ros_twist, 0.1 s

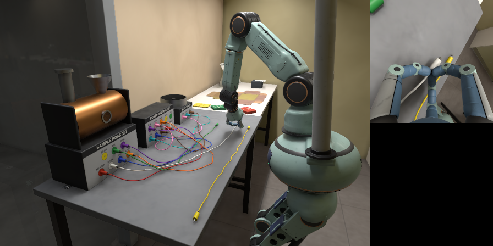R 287 -307 36, -11 -57 -81, -96 -15 24, 4, tips 0 -11 132, 9 5 129, -7 6 132. Base. Camera 4 1033 534, 40 -85 -34, -91 -42 -1

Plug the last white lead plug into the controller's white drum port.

twist: {linear: {x: 0.117, y: 0.015, z: 0.085}, angular: {x: -0.04, y: -0.14, z: 0.67}}
gripper: {position: 0.000}
thumb: {thumb_x: 0.000, thumb_y: 0.000, thumb_z: 0.000}
index: {index_x: 0.000, index_y: 0.000, index_z: 0.000}
middle: {middle_x: 0.011, middle_y: -0.007, middle_z: -0.004}
cmd_vel: {linear: {x: 0.000, y: 0.000}, angular: {z: 0.00}}
